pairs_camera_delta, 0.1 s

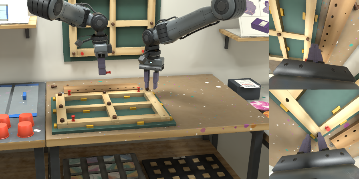R 69 -18 1708, -2 94 33, -95 -12 29, 26. L -135 -75 1689, 5 95 31, -17 -30 94, 1. Base. Camera 608, 2 -94 -33

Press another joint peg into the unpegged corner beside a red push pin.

R: position x=+1 y=+8 z=+2 rotation rx=-0.1 ry=+0.1 rz=-0.2 | L: position x=+34 y=-7 z=+0 rotation rx=+1.0 ry=+19.0 rz=+5.4 grip=-1
